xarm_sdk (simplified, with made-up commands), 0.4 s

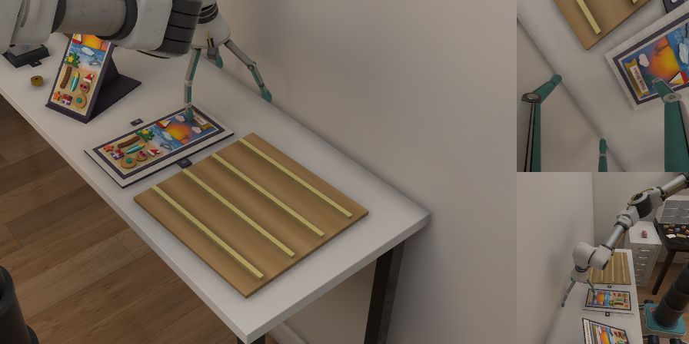R 633 178 49, 22 1 -97, -54 84 -11, 175, tips 0 -96 200, 84 48 199, -83 48 200. Base. Camera -70 -912 925, 45 62 -65, 81 -59 0
arm.set_servo_cartesian([632.8, 177.7, 49.4, -173.4, 11.2, -146.1])
arm.set_gripper_position(850)
arm.move_thumb(0.0, -96.4, 199.7)
arm.move_index(83.6, 48.3, 199.5)
arm.move_middle(-83.5, 48.2, 199.7)
base.move(0.0, 0.0, 0.0)

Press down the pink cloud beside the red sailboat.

arm.set_servo_cartesian([637.2, 178.3, 49.0, -173.4, 11.2, -146.1])
arm.move_index(83.8, 48.3, 199.4)
arm.move_middle(-83.7, 48.4, 199.5)
base.move(0.0, -0.1, 0.0)
